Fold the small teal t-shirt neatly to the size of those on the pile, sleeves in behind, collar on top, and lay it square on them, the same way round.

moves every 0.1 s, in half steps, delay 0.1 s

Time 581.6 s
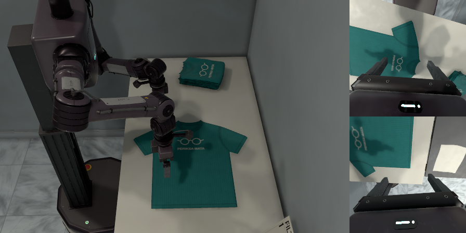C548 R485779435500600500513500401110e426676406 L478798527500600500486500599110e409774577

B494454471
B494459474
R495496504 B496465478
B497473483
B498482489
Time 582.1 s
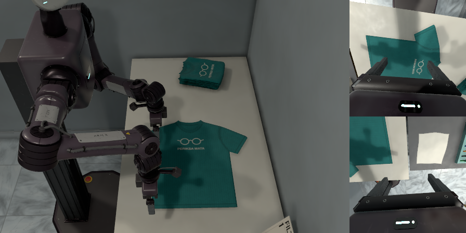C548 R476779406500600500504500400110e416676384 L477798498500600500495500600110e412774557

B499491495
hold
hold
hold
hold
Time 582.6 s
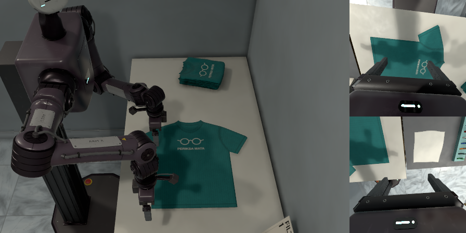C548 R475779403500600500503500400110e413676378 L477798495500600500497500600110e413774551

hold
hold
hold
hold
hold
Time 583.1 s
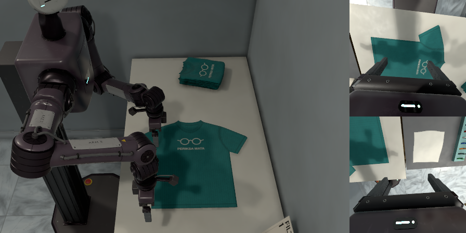C548 R475779402500600500503500400110e413676378 L476798493500600500497500600110e413774551

R497502501 L497504501
R497516501e503518499 L497516501e504516497
R497530501e502534501 L497530501e504534497
R497542501e503544499 L499542502e504542497
R497550501e505548498 L499550502e501542498
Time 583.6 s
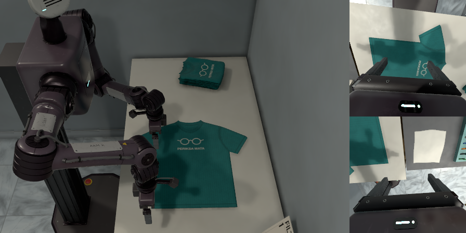C548 R475784402500600500503500400110e413680378 L476803493500600500497500600110e413778551

R496548503e505548498 L498548504e498542499
R496538503e503542499 L496540503e501540498
R496534503e502540501 L497536501e504538497
R496536503e503540499 L497538501e504538497
R497538501e503542499 L499540502e502538496
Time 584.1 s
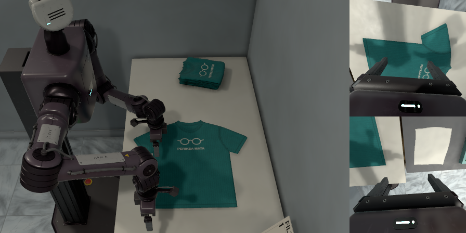C548 R474797402500600500503500400110e413692378 L476816493500600500497500600110e413790551

R499536502e502540501 L499536502e502538496
R498536504e502538501 L498536504e504540497
R496532503e499538502 L496532503e504540497
R497520501e497532501 L497522501e506534496
R497506501e499514502 L497508501e506518496
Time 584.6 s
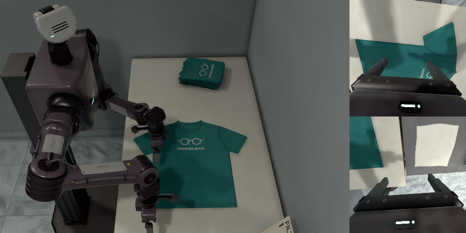C548 R475807402500600500503500400110e413703378 L476826494500600500497500600110e413801551

L499500502e504502497
Le502498496
hold
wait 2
R497500501
R498502499501500498500
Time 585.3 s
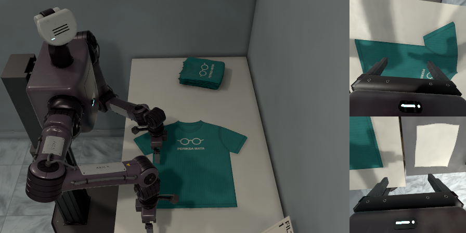C548 R475807402500600500503500400110e413704378 L476827494500600500497500600110e413803551

R499504497504500497500
R500506496504500497500e493520492
R500510496505498498500e490528488
R502514496506496496500e488532489
R503518499509496496500e488538489
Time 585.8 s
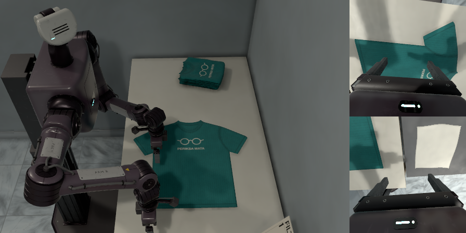C548 R475809401501600504503504400110e411708376 L476826494500600500497500600110e413803551

R505524503510496494500e486542488
R505528507510494494500e488546489
R509532514512490495500e492556489
R513536523513486493500e497562489
R516540531513482493500e505566494 Le501496498
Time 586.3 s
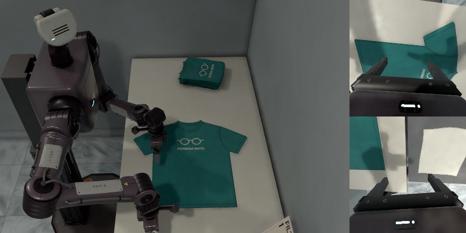C548 R477817402506599514510513401110e408719374 L476827494500600500497500600110e413803551

R522542541513480493500
R524544550513476493500e522568500
R530540560512472490500e530560507
R538538571510466489500e545558512
R538536576507462490500e550556517
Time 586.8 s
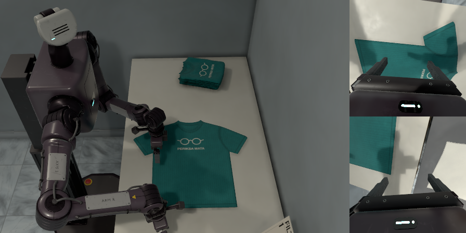C548 R485830415508595529535525410110e415740375 L476826494500600500497500600110e413803551

R541528577505460487500e561548522
R540526579502458488500e565538527
R543518578497454487500e574526531
R545512575494452486500e577516535
R547506567492452485500e577504538
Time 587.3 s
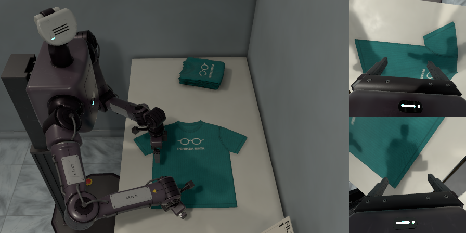C548 R496838435505594534568522430110e429749380 L476827494500600500497500600110e413803551

R540502557490454488500e576494541
R532496548490456493500e573482542
R526494536488460496500e567476544
R526490524488464498500e559468542
R527486514486468497500e555462542
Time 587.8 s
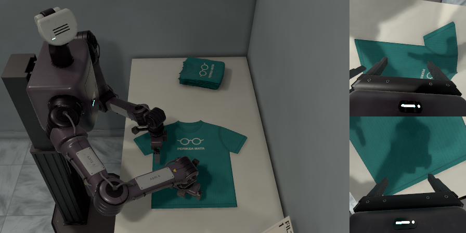C548 R507838449500596527593510464110e449746392 L477827494500600500497500600110e413803551

R529480501484472496500e550462542
R530476493484474496500e544456541
R531476487484476496500e536456539
R531474484484480496500e529464535
R527472482486484497500e525468531
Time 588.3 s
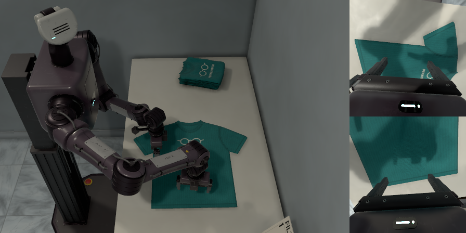C548 R516833449497599513599504490110e462734402 L477826494500600500497500600110e413802551

R524474483487488495500e518470525
R521476486488490496500e516474526
R514482489492492498500e512482520
R509486491495496497500
R505492496496498498500
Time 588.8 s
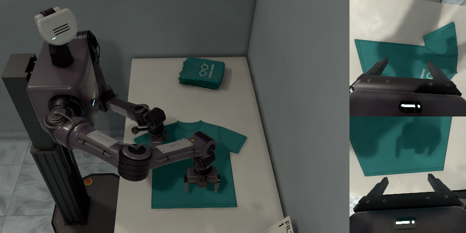C548 R522827445499600502600501502110e466726408 L476827494500600500497500600110e413803551

hold
hold
R496498503
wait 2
L502502501498502499500
L509504500495504497500
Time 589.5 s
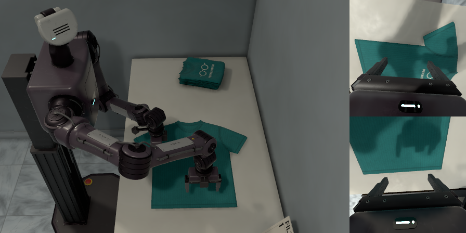C548 R523827444500600500600500503110e466726408 L477827494500600500497500600110e413803551

L519508498493506496500e504498500
L528512499490508493500e507498504
L539516502488510489500e503500504
L548518507488512485500e502500501
L558520514489514481500e504500502
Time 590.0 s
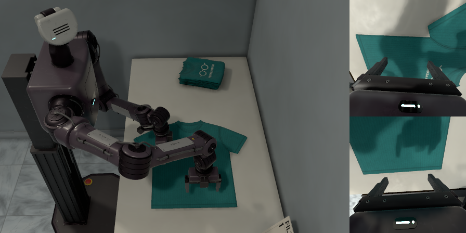C548 R523827444500600500600500503110e466726408 L485830493506599491505509599110e413803551

L569520527496518478500e507498504
L576516544503526477500e512498502
L582512564510538480500e524496501
L581506582518550487500
L576500589522558493500
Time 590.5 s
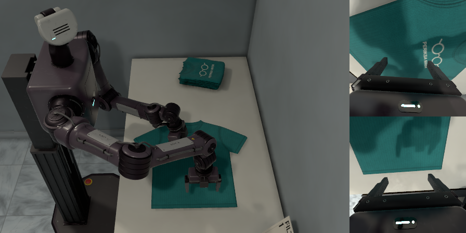C548 R523827444500600500600500503110e466726408 L508835508521597490538501592110e418802553

L570498590521562498500
L563496587519562498500
L552494583516560499500
L533488576515560506500
L516484569513558514500
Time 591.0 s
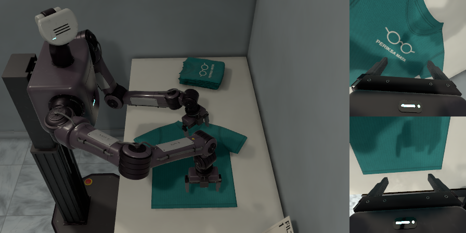C548 R523827444500600500600500503110e466726408 L523835529517598495580489559110e426800553

L508482563511556514500
L503482555509550514500
L500482547508544511500
L498486539506536510500
L498490530504526506500
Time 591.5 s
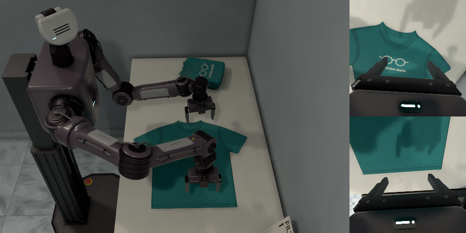C548 R523827444500600500600500503110e466726408 L525830544503600499599497514110e435795553

L496492521503516504500e518488496
L497494510501508503500e513490496
Le509494500
L497500501500500500500
hold
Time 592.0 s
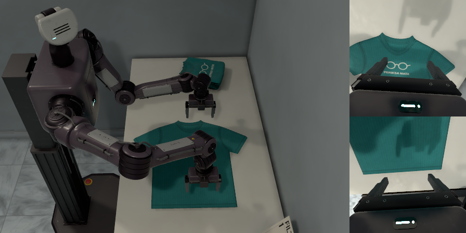C548 R523827444500600500600500503110e466725408 L525829548500600500600500503110e438794553

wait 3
L496498503
hold
L496498503
hold
hold
R506502501500500500496 L503502504500500500496
R513508500500500500489 L510508507500500500488
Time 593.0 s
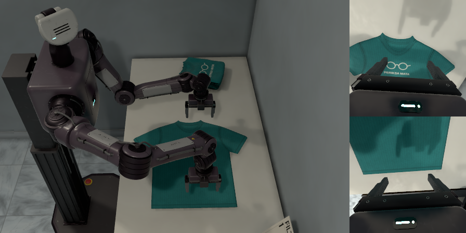C548 R523827444500600500600500503110e466725408 L525829548500600500600500503110e438794553

R521514499 L517514511
R528520499500500500478 L521518511500500500477
R533524497 L524524515
R536530496498500499488 L526528516499500497487
R535534498 L524532515
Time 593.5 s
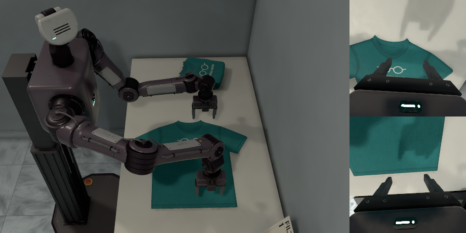C548 R531832443499600500600501503082e470729415 L531835551499600500600501503081e442791556

R530538499501500498488 L520536513500500500488
R523540498 L518536509
R519542498498500499492 L514536507499500497492
R510540498498500499500 L506536505
R504536502 L501534503
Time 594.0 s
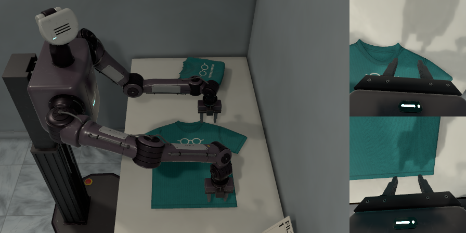C548 R539844442500600500600501503055e474738427 L537845554500600500600500503055e446788560

R498534499 L497530501500500500500
R496532500 L497528501
R496524500 L497522501
R497516501 L497514501
R496506500 L497506501
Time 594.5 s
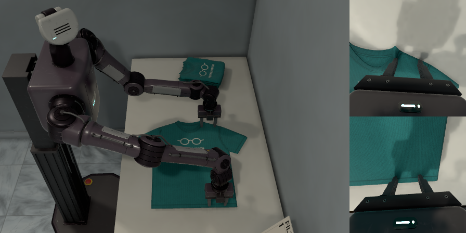C548 R540853442500600500600500503055e474746433 L537853554500600500600500503055e447787561

R495500502500500500497 L496504500
R496502500500500500490
R496500500500500500490
R496500500500500500505
hold
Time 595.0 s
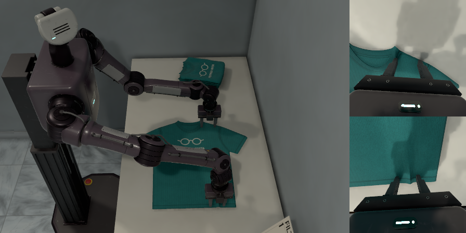C548 R540853442500600500600500503049e474747434 L537853554500600500600500503055e448787561

hold
hold
hold
R495502502500500500495 L496504500500500500495
hold
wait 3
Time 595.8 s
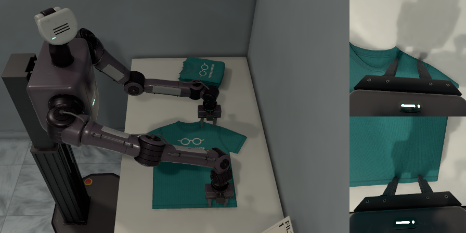C548 R540853442500600500600500503053e474747434 L537853554500600500600500503050e448787561

R496502500
R496502500500500500494 L497504501500500500494
hold
hold
hold
R496502500500500500495 L497504501500500500494
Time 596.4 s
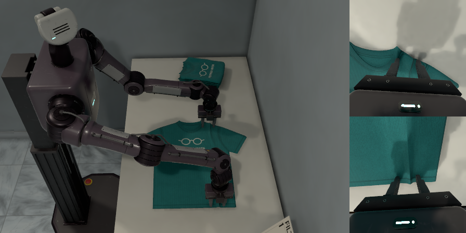C548 R540853442500600500600500503044e474747434 L537853554500600500600500502044e448786561

hold
R495502502500500500497
hold
R496502500500500500496 L496504500500500500494
hold
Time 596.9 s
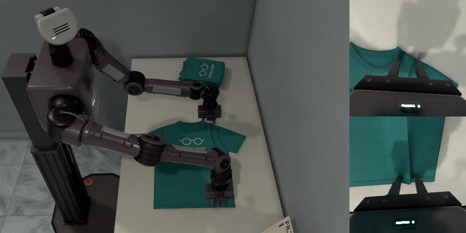C548 R540853442500600499600500503033e474747434 L537853554500600500600500502034e448786561

hold
hold
R494502499500500500495 L496504500500500500495
hold
R496502500500500500497 L497504501500500500497
hold
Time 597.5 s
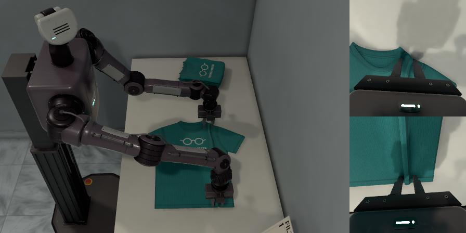C548 R540853442500600499600500503026e474747434 L537853554500600500600500502026e448786561

R493502501500500500497 L496504500500500500496
hold
R496502500500500500497
hold
R496502500500500500496 L497504501500500500494
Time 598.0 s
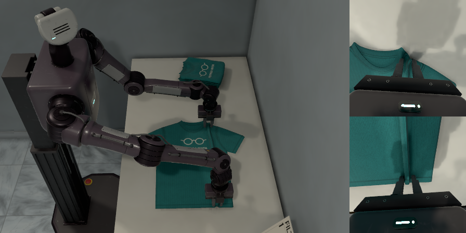C548 R540853442500600499600500503021e474747434 L537853554500600500600500502022e448787561

hold
hold
hold
R494502499500500500494 L496504500500500500494
hold
hold
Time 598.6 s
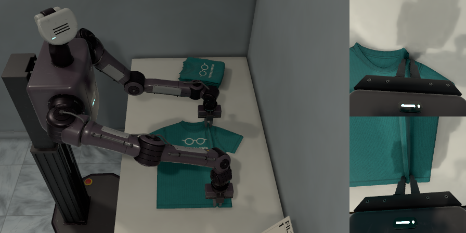C548 R540853442500600499600500503012e474747434 L537853554500600500600500502011e448786561

R496502500
R496502500500500500496 L496504500500500500497
L496504500500500500497
L497504501500498500497
hold
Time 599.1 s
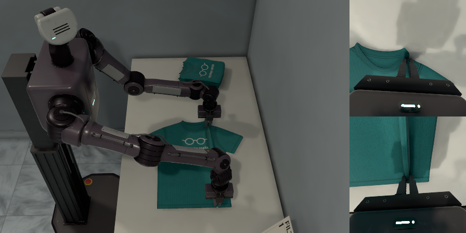C548 R540853442500600500600500503007e474747434 L537853554500600500600500502004e448787561

hold
hold
hold
L496504500500500500490
hold
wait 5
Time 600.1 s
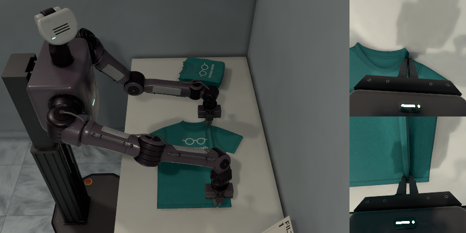C548 R540853442500600500600500503007e474747434 L537853554500600500600500503004e448787561

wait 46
R496496500 L497496501498500499500
R495486502501500498500 L499486502499500497500
R496470503500500496500 L498472504500500496500
R498456504501500494500 L498458504501500494500
R499446506500500491500 L500446504501500494500
R500440504500500491500e497456471 L501440507500500491500
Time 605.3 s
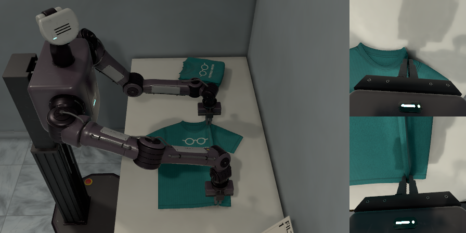C548 R541848443503600500600497503007e474742427 L537848554503600500600497503004e446789561

R502432505500500491500 L502434510500500491500
R501428507500500491500 L503430511500500491500
R501428507500500491500 L504430509500500491500
R503428508500500491500 L503430508501500489500
R503432508500500491500 L503432508501500489500
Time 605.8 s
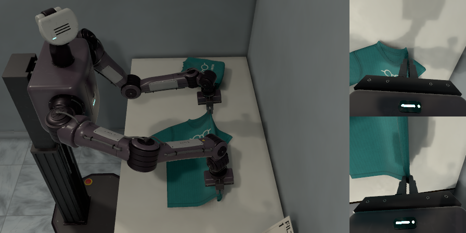C548 R542828445513599500599487503007e470727415 L539828557512599500599488503004e444790559

R503438508500500491500 L503438508500500491500
R502446505499500493500 L503446508499500493500
R502454505500500496500 L502456505499500493500
R501468503500500496500 L500468504
R498480504 L500478504
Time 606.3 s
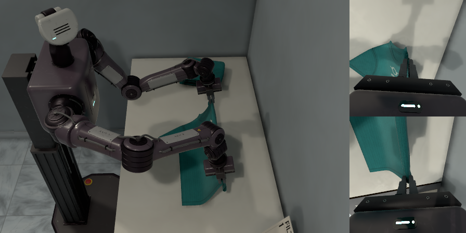C548 R543814446520598500598480503007e468722412 L540814558520598500598480503004e444790557

R497488501 L499488502501500498500
hold
R497498501 L496500503
hold
hold
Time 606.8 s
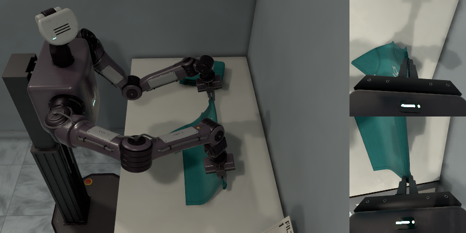C548 R543811447521598500598479503007e467720411 L540811559521598501598479503004e445789557

hold
R495498502
hold
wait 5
R497496501
R496492503499500497500 L498494504499500497500
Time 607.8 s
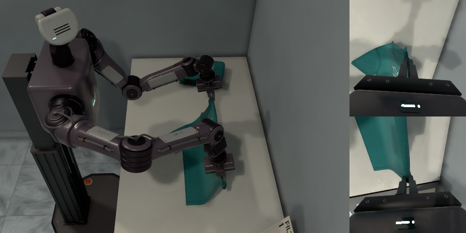C548 R543811447521598500598479503007e467720411 L540811559521598501598479503004e445789557

R495488504 L497488505
R495480509500502496500 L495480509500500496500
R495472513500502491500 L495472513500500491500
R494464517500500491500e492482494 L494464517501500489500
R492456520501500489500e493476496 L494456520501500489500
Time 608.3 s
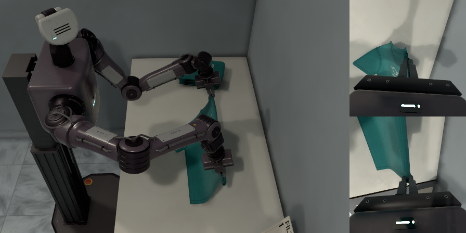C548 R542806449525597500597475502007e466719409 L540806561525597501597475503004e444790556

R492448525500500487500e492480494 L494448524500500487500
R493444528498500486495e490482493 L493444528499500484500
R492438529499500484500e491480495 L491440531499500484500
R491436531500500482500e491480495 L490436533501500485500
R490434533500500482500e492478498 L492432534500500482500
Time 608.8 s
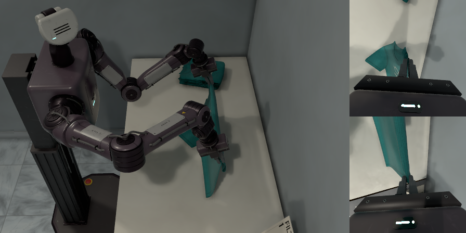C548 R541791456539592501592461502007e462712406 L538791568538592501592462502004e444790555

R489432535500500482500e493478501 L492432534501500480500
R491434536500500482500e494478504 L489434535501500480500
R491436536500500482500 L489436535501500480500
R489438535501500480500 L490440533500500482500
R489442530500500482500 L491442531500500482500
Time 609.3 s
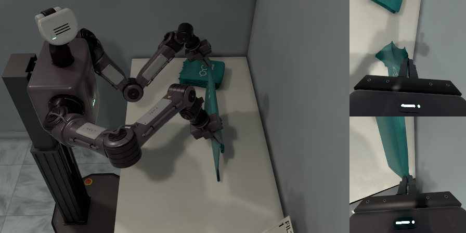C548 R538771467556583501583444502004e459705405 L535772578556583501583444502004e447787551

R491448527499500484500 L492448529500500482500
R492454525500500487500 L491454527501498485500
R491464522499500488500 L492462520501498489500
R494470517499500488500 L494470517500500491500
R496480512 L496480512499500493500
